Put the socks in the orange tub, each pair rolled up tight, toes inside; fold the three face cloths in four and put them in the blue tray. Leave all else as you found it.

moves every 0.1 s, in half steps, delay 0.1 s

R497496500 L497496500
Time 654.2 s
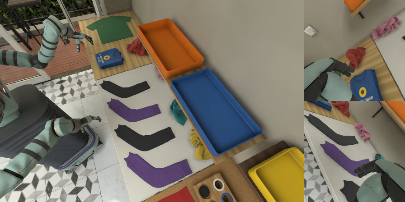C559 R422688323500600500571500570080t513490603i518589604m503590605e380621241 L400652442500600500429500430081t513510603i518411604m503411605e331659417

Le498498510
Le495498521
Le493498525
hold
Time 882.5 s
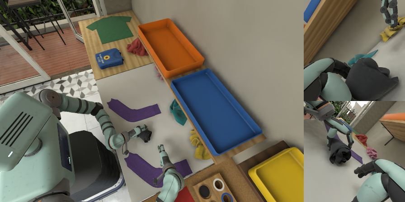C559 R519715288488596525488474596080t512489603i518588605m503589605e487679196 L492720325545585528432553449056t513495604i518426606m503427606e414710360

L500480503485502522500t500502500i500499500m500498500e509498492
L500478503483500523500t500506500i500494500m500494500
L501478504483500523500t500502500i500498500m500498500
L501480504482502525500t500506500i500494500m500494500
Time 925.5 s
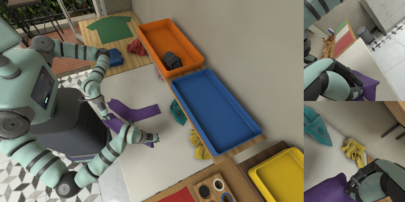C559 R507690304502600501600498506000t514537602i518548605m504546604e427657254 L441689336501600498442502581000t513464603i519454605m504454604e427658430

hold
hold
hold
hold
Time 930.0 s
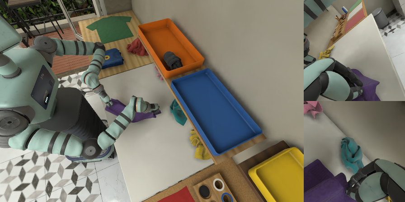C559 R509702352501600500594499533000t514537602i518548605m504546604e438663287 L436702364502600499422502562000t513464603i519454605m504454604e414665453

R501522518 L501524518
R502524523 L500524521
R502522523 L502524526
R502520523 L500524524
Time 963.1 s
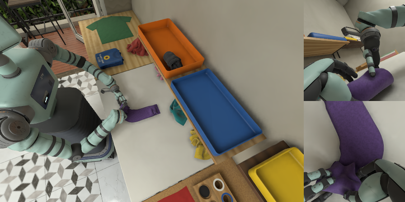C559 R453720363458547578546585473007t512530604i518549605m503549605e404700290 L454720374528567431436566538050t512492604i518430605m503429605e369697454

L502500496t500496500m500504500
L502500496t500497500m500502500
L503500497i500502500m500502500
L501500499t500496500i500505500m500505500
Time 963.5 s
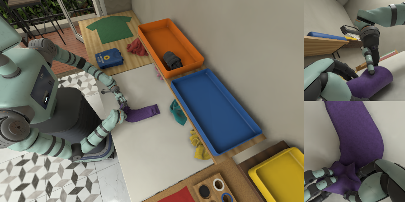C559 R453720363458547578546585473007t512530604i518549605m503549605e404700290 L455721373528567431436566538040t513486604i518434605m503433605e369698453

L501500499
L502500496t500496500i500505500m500505500
L502500496499500499500t500496500i500505500m500505500
L500500497t500496500i500505500m500505500
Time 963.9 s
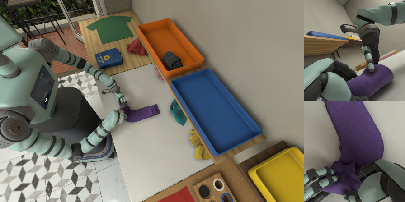C559 R453720363458547578546585473007t512530604i518549605m503549605e404700290 L456722373528567431436566538032t513483604i518439605m503438605e370698452

L499500499t500496500i500505500m500505500
L501500499499500499500t500496500i500505500m500505500
L501500499t500496500i500504500m500505500
L500500497500500497500t500496500i500505500m500505500
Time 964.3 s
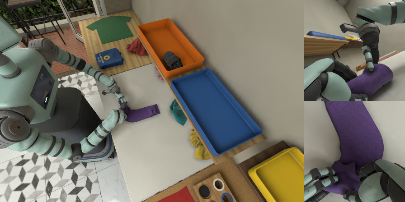C559 R453720363458547578546585473007t512530604i518549605m503549605e404700290 L456723373528566430436567538022t513478605i518445605m503444605e369700450

L500500497500500497500t500496500i500504500m500505500
Lt499495500
L499498499t500496499i500503499
Lt500490497i499508498m500504499
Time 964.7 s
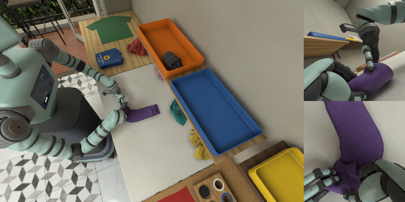C559 R453720363458547578546585473007t512530604i518550605m503549605e404700290 L457723372529565430437568538012t513474605i518449606m503449605e368701448

Lt501485494i499512496m500506497
Lt501487496i499510497m500505498
Lt501489496i500507497
Lt501491497i500506498m500503499
Lt501492498i500505498m500502499
Lt501495499i500504499
Lt501496499i500503499m500501500
Lt500497499i500502499
Lt500498500i500502500
Lt500499500i500501500m500501500
Lt500499500
R497496500t501500500m501500500
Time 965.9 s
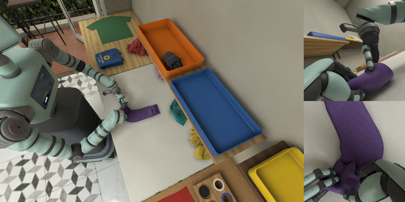C559 R453720363458547578546585473007t512530604i518550605m503549605e404700290 L457723372529565430437568537007t513471604i518452605m503452605e368701448

Rt500496500i500504500m500505500
R497496500t500497500i500503500m500503500 Lt500499500
R497494500t500494500i500505500m500506500
R497494500t500498500i500502500m500502500
R493494490t500495500i500505500m500505500
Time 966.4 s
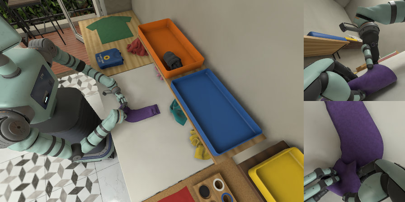C559 R453719363458547578546585473016t512525605i518554605m503553605e404700290 L457723372529565430437568537007t512472605i518452605m503452605e368701448

R490490471t500498500i500502500m500502500
R488488460t500495500i500505500m500505500
R488490457t500498500i500501500m500502500
R489488464495498491500t500495500i500504500m500505500 L502496496504500507500
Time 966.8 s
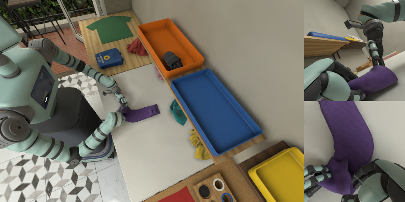C559 R451718357459547578546585473023t512522604i518558605m503558605e402700286 L457723372529565430437568537007t512472605i518452605m503452605e368701448

R493486477487498480500t500499500i500501500m500501500 L503492494513500520500e575436573
R496486484483500472500t500496500i500504500m500504500 L501488499516502526500e586422576
R498484489483500469500 L503488500514502528500
R495484488483500469500t501496500i499504500m500503500 L504488499516500529500
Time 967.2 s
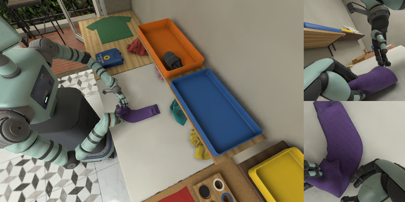C559 R450716351467561572559573465030t512518604i518561605m503561605e400700281 L457722372518575436429555544007t512472605i518452605m503452605e380691459

R494484487483500469500 L506488497517498531500
R494484487482500468500t500497500i500502500m500502500 L504490496517498531500
R495484486482500468500t500498500 L506490495517498531500
R496486490480500469500i500501500 L506492495518500532500
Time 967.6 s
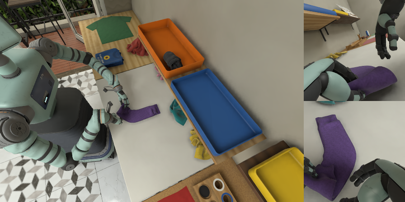C559 R450713348484576563574551456036t513515604i518564605m503564605e398701279 L458721372501584446418532549007t512472605i518452605m503452605e384690457

R493490498480500469500m500501500 L504492496518500532500
R491494505483500469500t500499500i500501500 L506492497520500531500
R493494507483500469500 L504494496520500531500
R493494507483500469500m500501500 L506494495518500532500
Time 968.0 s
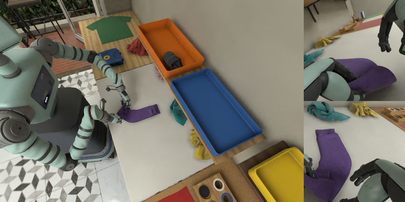C559 R449712348503586551583526451038t513514604i518565605m503565605e396701278 L459721371480589459414504551007t512472605i518452605m503452605e395684455

R491496508483500469500 L507494496518500532500
R491496508482500468500t500499500i500501500 L504494496518500532500
R493494507482500468500 L504494496520500531500
R493496507483498469500 L504494496520500531500
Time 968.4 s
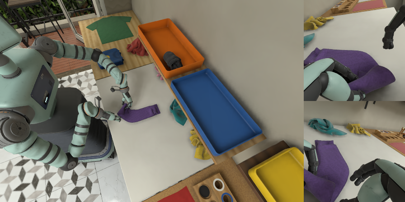C559 R449712349524589538586499449039t513513604i518565605m503566605e396702278 L459720371458586471416476549007t512472605i518453605m503452605e407677451

R491498505483498469500e514494501 L506496495517500531500
R491498505483500469500t500499500m500501500e514494503 L506498495517500531500
R493496507483500469500 L504498496518500529500
R491496508483500469500i500501500 L504498496517500528500
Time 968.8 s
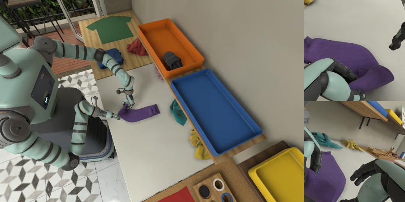C559 R448711350545585527583472451041t513513604i518566605m503566605e398701279 L460720370439577483425451544007t512472605i518453605m503452605e417670443

R491498508483500469500 L504500496517500528500
R494498505484500474500e495504510 L504500496518500529500
R497496503 L504498496518500529500
R497496500497500497500 L504498496518500529500
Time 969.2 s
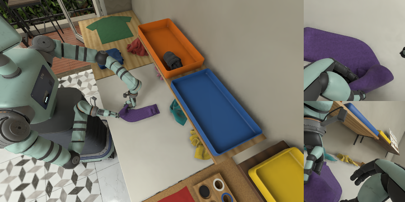C559 R447711351561577516575450456042t512512604i518567605m503567605e398701281 L461720370423563493439430536007t512472605i518453605m503452605e424664431

R497498500 L503500497518500529500
L501500499514500525500
L500498500508502512500
hold
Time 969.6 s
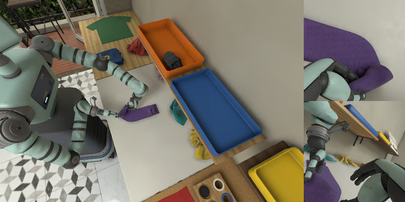C559 R447711351561577516574450456042t512512604i518567605m503567605e398702281 L462720369412547499454415527007t512472605i518453605m503452605e428660414

hold
hold
hold
hold
L496496501
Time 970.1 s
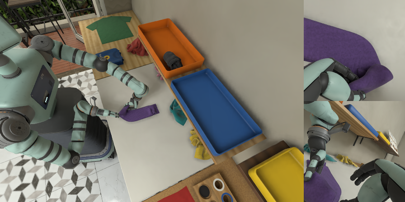C559 R447711351561577516575450456042t512512604i518567605m503567605e398702281 L462720369412547500454415527007t512472605i518453605m503452605e428660412

R499496501 L494496503
hold
hold
hold
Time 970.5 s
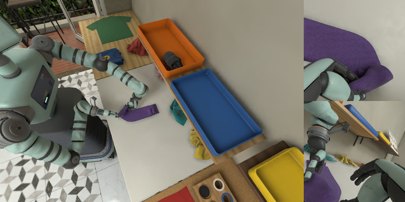C559 R447711351561577516575450456042t512512604i518567605m503567605e398702281 L462720370412548500454415527007t512472605i518453605m503452605e428660413

hold
R502502511499500496500t500499500
R506508522495500491500i500501500m500501500
R506510527495500491500
R506510527495500491500t500499500
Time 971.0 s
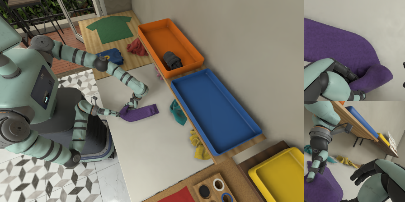C559 R448712354564576515573447457042t512512604i518567605m503567605e399702284 L462720369412548500454415527007t512472605i518453605m503452605e428660413

R507508526495500491500
R507508526495498491500
R506510519496498493500
R506514513497500494500
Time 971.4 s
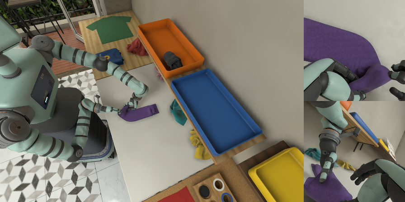C559 R451714360569572512569440459043t512511604i518567605m503567605e401702289 L462720370412548500454415527007t512472605i518453605m503452605e428660413

R505514512499500496500
R505514512499500496500t500501500i500499500m500499500
R505510506500500500500
R503508500503500506500
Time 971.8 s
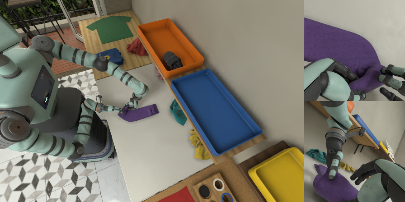C559 R452718362572569510567437460043t512511604i518567605m503567605e401702292 L462720370412548500454415527007t512472605i518453605m503452605e428660413

R501508499505500509500i500499500
R501508499505500509500
R501508499504500507500t500505500i500497500m500498500
R501508499504500507500t500502500i500498500
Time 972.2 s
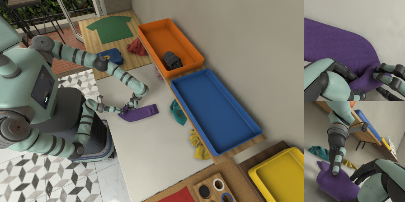C559 R453721362568573512570442459042t512512604i518566605m503567605e401702292 L462720370412548500454415527007t512472605i518453605m503452605e428660413

R501506499504500507500t500503500i500498500
R503502497504500504500t501508499i500494499m500496499
R503500497504500504500t500501500i500499500m500499500
R503500497503500506500t500505499i500496499m500497499
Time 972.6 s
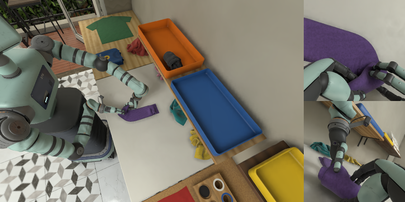C559 R454723362564575515573446457035t513516604i518563605m503564605e401702291 L462720370412548500454415527007t512472605i518452605m503452605e428660413

R503500497503500506500t500510498i500493499m500496499
R503500497504500504500t501515497i499489498m500494499
R501498499500500500500t501513497m500495499
R501498499496500496500t501510498i500493499m500495500
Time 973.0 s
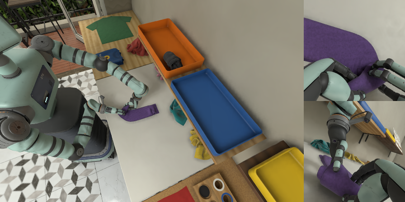C559 R455723361561577517575451455020t513526603i518556604m503560604e401701290 L462720370412548500454415527007t512472605i518452605m503452605e428660413

R501498499496500493500t501507498i500494499m500495500
R501498499496500493500i500493499
R501498499496500493500t501507498i500492498m500495499
R501498499496500493500
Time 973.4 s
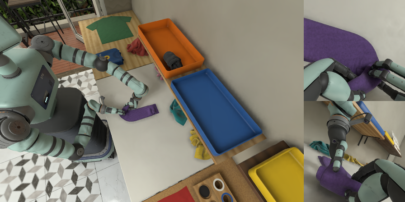C559 R456723361564575514572446457010t514531602i518553604m503555604e402701291 L462720370412548500454415527007t513472605i518452605m503452605e428660413

R501498499496500493500t501508498i500492498m500496499
R501498499496500493500
Rt501509497m500496499
R499498499499500499500i499491497
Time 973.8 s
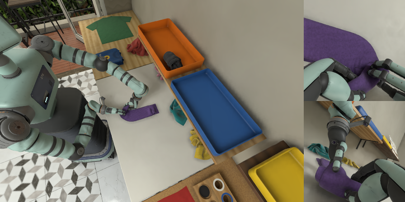C559 R457723361568572512569441459008t514531602i518552605m503553604e402701291 L462720370412548500454415527007t513472605i518452605m503452605e428660413

Rt501510497
Rm501496499
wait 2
Ri499490497m500495498
hold
Rt501511496
hold
Li500501500
Lt500499500i500499500m500498500
L496494501t500502500i500496500m500495500
Lt500503500i500495500m500494500
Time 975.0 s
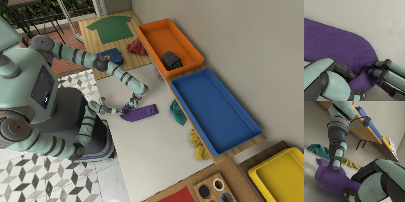C559 R457723361569572512569440459007t514531603i517551605m503552605e402701291 L462720370412548500454415527008t513472605i518451606m503452605e428660413

L496494501t500503499
L496494501t500504499i500495499m500496500
L502492509t500504500i500495499m500497500
L516492521t500504500i500495500m500496500
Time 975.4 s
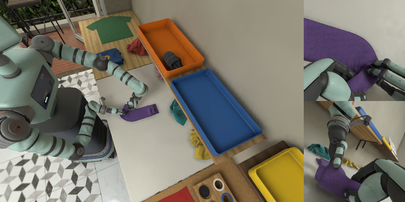C559 R457723361569572512569440459007t514531603i517551605m503551605e402701291 L462719370412548500454415527017t513475604i518446605m503446605e428660414

L526490528t500505500i500496500m500495500
L530490530
R499496499501500501500 L523490522499498496500t500503500i500498500m500497500
R500494497505498509500 L508488512496498490500t500502500
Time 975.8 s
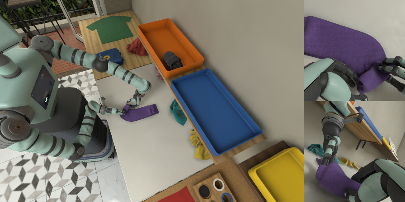C559 R457723361569572512569440459007t514531603i517551605m503551605e402701291 L467718375412547500454415527027t512480604i518441605m503441605e429656406

R501494499506498513500 L501488510494498484500
R501492501506500513500 L498488510491496481500e491520579
R501492499511500517500 L500486508488494478500t500502500i500498500m500498500e485520573
R503490497513498523500 L504482507486492472500e482516576
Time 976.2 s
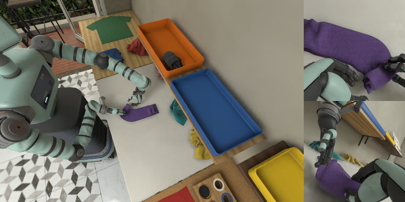C559 R457723360563576515574448457007t513531603i517551605m503551604e402701290 L469717377417556496445422530030t512482604i518440605m503439605e429658420

R504488496516496526500 L505482509483492469500t500503500i500497500m500497500e478516577
R504488496517498528500t501512496 L507482510482494468500
R504488496516498529500 L507482510483492467500t500502500i500498500m500498500
R504490496516498529500m500496499 L505482509483492467500
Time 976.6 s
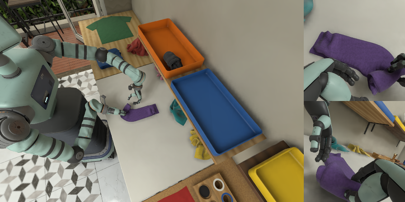C559 R458722360547585526583469454007t513531603i517551605m503551604e403700287 L472714379433572484428440535035t512484604i518437605m503437605e424662437

R504490496516498529500i500490497 L501486507483494467500t501502500i500499500
R504492496516498529500m500496499 L494490505483498467500i500499500
R504492496516498529500e509494495 L489494502484500468500i500499500m501499500
R504492496516498529500t501512496i500492497 L487496501484500468500t500501500
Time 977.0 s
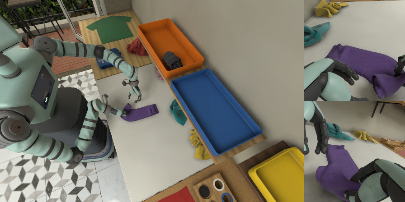C559 R458720360526589537588494453007t513530604i517550605m503550604e402700285 L473712380454584471414466538038t513486604i518436605m503436605e416667449

R507494496516498529500t501511497i500493498 L487496501484500468500i500499500m500499500
R506494495514498530500t501509497i500494498m500497499 L487496501486500467500m500499500
R504494496514496530500t501508498i499495499m500498500 L487496501486500467500t500501500i500499500
R504496496516496529500t501507498i499496499 L487496501484500468500m500499500
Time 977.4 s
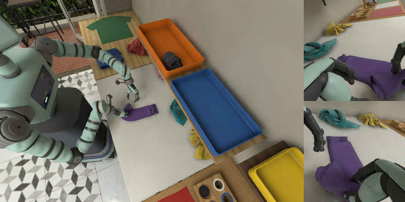C559 R459719359505588548587519455008t512529604i518549605m503550604e404699285 L471711380476589462409492540040t513487604i518435605m503435605e406674456

R504498496514498528500t501505499i500497499e514492498 L487496501484500468500t500501500i500499500m500499500
R504498496513498529500t501504499m500499500 L489498499486500467500
R506498495514498530500t501503499i500498499 L489498499487500468500t500501500i500499500m500499500
R504500496514498530500 L487496501486500467500
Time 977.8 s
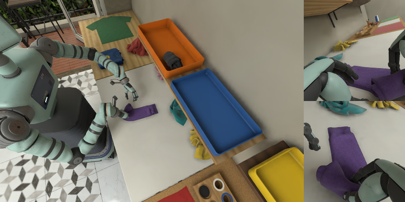C559 R460719359485581557581543460009t512528605i518549605m503550605e406698285 L470711380498587452410520540041t513488604i518434605m504433605e394682459

R504500496514498530500t500503499i500499500 L487498501486500467500t500501500i500499500m500499500
R504500496514498530500 L487498501484500468500
R504500496513498529500t500503500 L490498498488500475500
R504500496513498529500t500502500 L494498500495500488500
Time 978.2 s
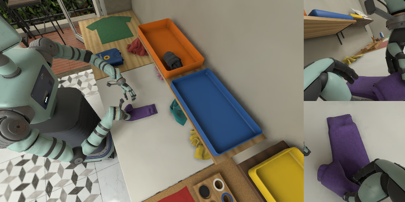C559 R461719359467568565569565468010t512527605i518550605m503550605e409696285 L468710380518580442418545536043t513488604i518433605m503433605e384688460

R504500496514498530500
R504500499514498530500
R501500499510498523500 L499498499500500500500
hold
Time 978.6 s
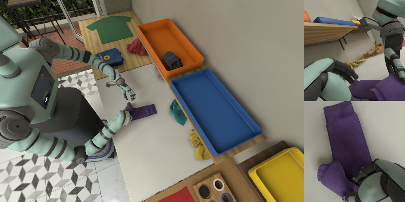C559 R461720358452551571552582476010t512527605i518550605m503550605e413694286 L468711380522577441421550535043t513488604i518433605m503432605e382689460

hold
R499496499
hold
hold
hold
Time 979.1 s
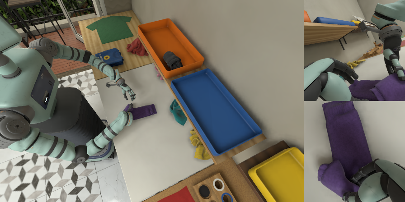C559 R462720358449548572549585478010t512527605i518550605m503550605e414693286 L468711380523577441421550535043t513488604i518433605m503432605e382689460

L499498496
hold
L499496499
hold
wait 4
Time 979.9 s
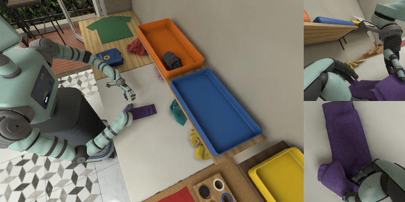C559 R462720358449548572549584478010t512527605i518550605m503550605e414693286 L468711380523577441421550535043t513488604i518433605m503432605e383689460

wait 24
L497498497
L492502488499500499500t500502500i500499500m500499500
L485506481499500496500t500503500i500498500m500498500
L481508476499500496500
L483508475497500494500t500502500i500497500m500498500
